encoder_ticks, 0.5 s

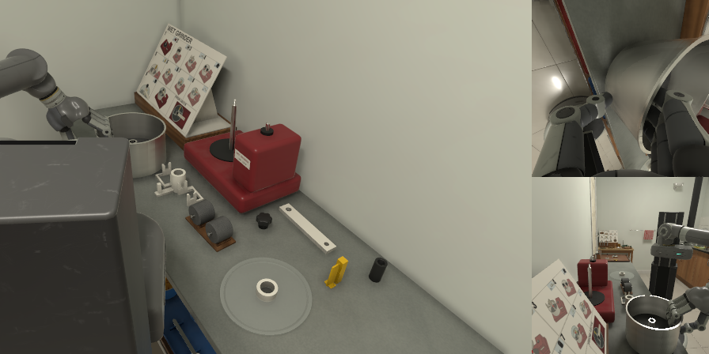R joints -59 94 -85 75 40 84 43, 707 98 70, 10 -49 -86, 18 -85 50, 25, tips 0 -26 175, 30 23 178, 0 23 178, -30 23 178. Torso joints 834. Base. Camera -336 -137 691, 79 -23 -57, -20 -97 12
1379,3115,1080,2905,2505,3008,2537,25,0,-26,175,30,23,178,0,23,178,-30,23,178,834,0,0,2048

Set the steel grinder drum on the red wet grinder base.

1379,3119,1083,2902,2510,3004,2543,12,0,-21,176,30,15,178,0,15,178,-30,15,178,834,0,0,2048
